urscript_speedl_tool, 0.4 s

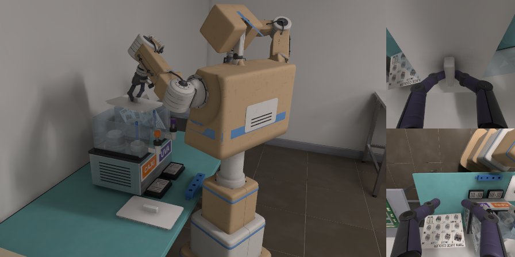R 198 391 1664, -8 100 4, -39 0 -92, 42, tips 0 -29 146, 0 29 147. L -284 445 1513, -33 92 24, -56 1 -83, 11, tips 0 13 145, 0 -15 146. Base. Camera 868, 1 37 93, 100 -3 0

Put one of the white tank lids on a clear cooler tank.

speedl(in_tool([0.004, -0.015, 0.005, -0.01, 0.00, 0.00]), a=5) # right
rq_move(171) # right
set_thumb([0.000, 0.000, 0.000]) # right
set_index([0.000, 0.000, 0.000]) # right
speedl(in_tool([0.000, -0.015, 0.000, -0.01, 0.00, 0.00]), a=5) # left
rq_move(255) # left
set_thumb([0.000, 0.000, 0.000]) # left
set_index([0.000, 0.000, 0.000]) # left
set_base([0.063, -0.224, 0.286])
